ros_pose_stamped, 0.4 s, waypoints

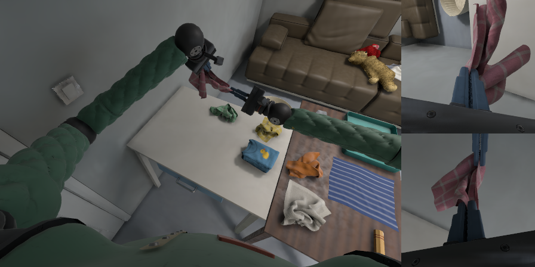R 735 -71 1197, 48 87 9, 53 -37 77, 2. L 782 41 1268, 57 -24 -79, -57 58 -58, 2. Base. Head 6 53. Camera 139 5 1690, 59 6 -81, 10 -100 0
right_pose: {position: {x: 0.7350, y: -0.0714, z: 1.1971}, orientation: {x: -0.379, y: -0.558, z: -0.735, w: 0.070}}
right_gripper: {position: 0.0020}
left_pose: {position: {x: 0.7819, y: 0.0411, z: 1.2681}, orientation: {x: -0.393, y: 0.860, z: -0.239, w: 0.220}}
left_gripper: {position: 0.0021}
base: {forward: 0.0000, left: 0.0000, turn_left: 0.000}
head: {pan: 0.099, tilt: 0.929}

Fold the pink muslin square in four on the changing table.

right_pose: {position: {x: 0.7345, y: -0.0699, z: 1.1972}, orientation: {x: -0.379, y: -0.558, z: -0.735, w: 0.070}}
right_gripper: {position: 0.0055}
left_pose: {position: {x: 0.7813, y: 0.0424, z: 1.2679}, orientation: {x: -0.393, y: 0.860, z: -0.239, w: 0.220}}
left_gripper: {position: 0.0000}
